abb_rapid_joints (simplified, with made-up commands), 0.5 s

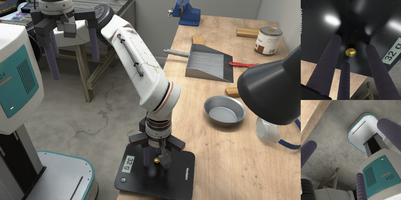R joints 153 34 71 100 98 126 -162, 423 -101 318, 0 0 -100, 0 -100 0, 116. L joints 112 -7 67 54 -26 -101 31, 664 -138 37, 0 0 -100, -82 -57 0, 50. Torso joints 601. Camera 743 -582 644, -17 75 -64, 97 23 1
T_ROB_R: MoveAbsJ [152.9,34.4,71.4,100.3,98.0,126.5,-162.3], v10, fine, tool0;
T_ROB_R: g_MoveTo 116.0;
T_ROB_L: MoveAbsJ [112.3,-7.2,67.1,53.5,-25.7,-101.3,30.8], v10, fine, tool0;
T_ROB_L: g_MoveTo 50.5;
Set_torso [600.6];

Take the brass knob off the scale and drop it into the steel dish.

T_ROB_L: MoveAbsJ [114.2,-7.9,67.4,51.5,-22.7,-104.3,31.1], v60, fine, tool0;
